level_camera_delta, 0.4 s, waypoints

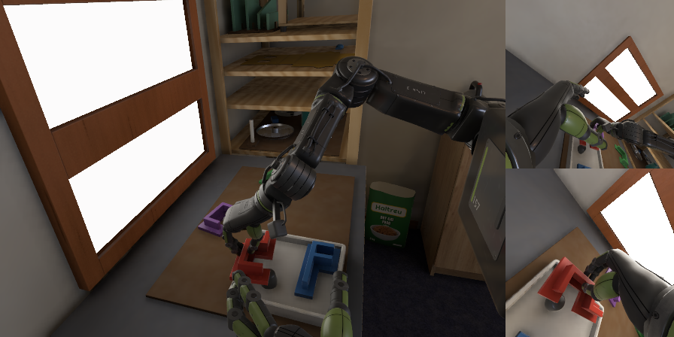R -46 475 540, 2 98 18, -98 -1 18, 8, tips 15 36 124, 24 59 125, 6 59 125, -10 42 56, -22 42 51. L 25 287 266, -6 4 100, 100 8 6, 96, tips 15 12 123, 21 -106 124, 4 -106 125, -13 -107 122, -28 -104 102. Base. Camera 570, -3 46 89, 100 6 0

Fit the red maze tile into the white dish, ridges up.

R509517497500518500492t500510497i499496499m500496498r500500500l501499500 L500500501500500500500 B500500500
